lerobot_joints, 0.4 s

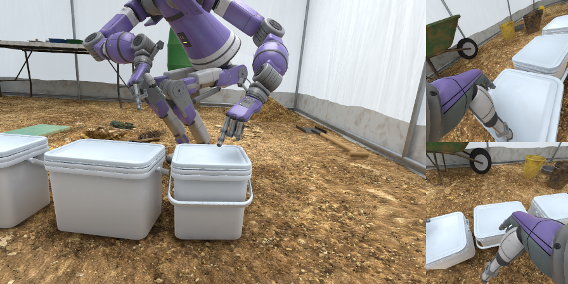R joints 95 4 -99 109 -160 75 -70, 361 206 368, -32 38 -87, 95 19 -26, 71, tips 15 -12 123, 15 104 124, 6 44 74, -10 40 66. L joints -11 33 36 93 101 -32 -45, 270 502 283, 9 -20 -98, -97 -26 -3, 70, tips 15 12 123, 15 -102 125, 7 -44 75, -10 -40 66. Torso joints 8. Camera 824 1019 469, -66 -70 -25, -74 68 5
{"right_j1.pos": 95.1, "right_j2.pos": 3.8, "right_j3.pos": -99.3, "right_j4.pos": 108.6, "right_j5.pos": -159.8, "right_j6.pos": 74.8, "right_j7.pos": -69.9, "right_grip.pos": 74, "right_thumb_x.pos": 15.1, "right_thumb_y.pos": -12.1, "right_thumb_z.pos": 123.1, "right_index_x.pos": 14.9, "right_index_y.pos": 104.3, "right_index_z.pos": 124.2, "right_middle_x.pos": 6.5, "right_middle_y.pos": 43.7, "right_middle_z.pos": 74.3, "right_ring_x.pos": -10.1, "right_ring_y.pos": 40.3, "right_ring_z.pos": 65.9, "left_j1.pos": -11.0, "left_j2.pos": 33.1, "left_j3.pos": 36.2, "left_j4.pos": 92.6, "left_j5.pos": 100.8, "left_j6.pos": -31.9, "left_j7.pos": -45.3, "left_grip.pos": 73, "left_thumb_x.pos": 15.0, "left_thumb_y.pos": 11.8, "left_thumb_z.pos": 122.7, "left_index_x.pos": 15.1, "left_index_y.pos": -101.9, "left_index_z.pos": 124.9, "left_middle_x.pos": 6.6, "left_middle_y.pos": -43.8, "left_middle_z.pos": 74.5, "left_ring_x.pos": -10.0, "left_ring_y.pos": -40.3, "left_ring_z.pos": 66.0, "t1.pos": 8.1}

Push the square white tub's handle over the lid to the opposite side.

{"right_j1.pos": 95.1, "right_j2.pos": 3.8, "right_j3.pos": -99.3, "right_j4.pos": 108.6, "right_j5.pos": -159.8, "right_j6.pos": 74.8, "right_j7.pos": -69.9, "right_grip.pos": 74, "right_thumb_x.pos": 14.7, "right_thumb_y.pos": -12.9, "right_thumb_z.pos": 123.1, "right_index_x.pos": 14.8, "right_index_y.pos": 105.4, "right_index_z.pos": 124.0, "right_middle_x.pos": 6.5, "right_middle_y.pos": 43.9, "right_middle_z.pos": 73.6, "right_ring_x.pos": -10.1, "right_ring_y.pos": 40.4, "right_ring_z.pos": 65.4, "left_j1.pos": -9.2, "left_j2.pos": 28.6, "left_j3.pos": 44.7, "left_j4.pos": 79.8, "left_j5.pos": 111.4, "left_j6.pos": -39.4, "left_j7.pos": -49.0, "left_grip.pos": 75, "left_thumb_x.pos": 15.2, "left_thumb_y.pos": 11.9, "left_thumb_z.pos": 122.6, "left_index_x.pos": 15.2, "left_index_y.pos": -106.0, "left_index_z.pos": 123.1, "left_middle_x.pos": 6.6, "left_middle_y.pos": -43.9, "left_middle_z.pos": 73.8, "left_ring_x.pos": -10.1, "left_ring_y.pos": -40.3, "left_ring_z.pos": 65.3, "t1.pos": 8.1}
